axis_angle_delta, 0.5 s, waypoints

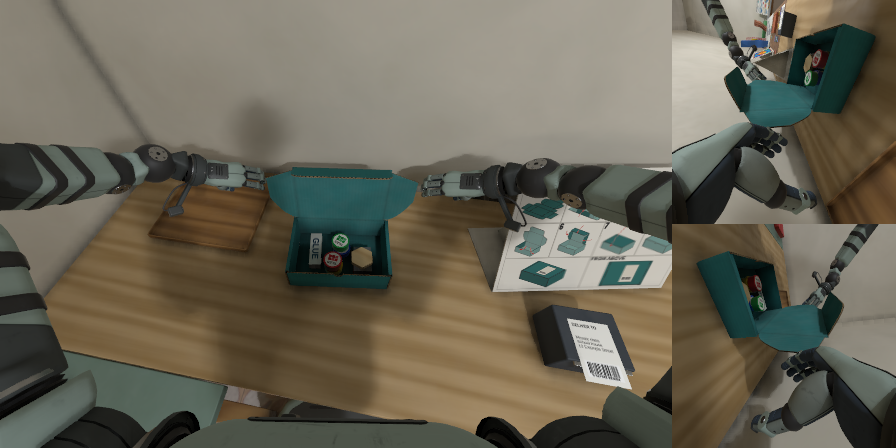R 575 -244 156, 51 9 -85, 7 99 15, 66, tips 12 0 105, 17 79 105, 3 79 105, -10 79 102. L 594 228 156, 50 -12 -86, -1 99 -15, 66, tips 12 0 104, 18 -79 106, 3 -79 106, -10 -79 102. Base. Head 1 54. Camera 129 1 647, 59 1 -81, 2 -100 0

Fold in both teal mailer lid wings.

right position: -0.2 0.1 0.1; rotation: 0.54 0.65 0.53 0.1; gripper: 6.6; thumb: 0.0 -0.1 0.0; index: 0.0 0.0 0.0; middle: 0.0 -0.1 0.0; ring: 0.0 0.0 0.0
left position: -0.1 0.0 0.2; gripper: 6.6; thumb: 0.0 -0.1 0.0; index: 0.0 -0.1 0.0; middle: 0.0 0.0 0.0; ring: -0.1 0.0 0.0
base: 0.0 0.0 0.0
head: 0.4 0.0
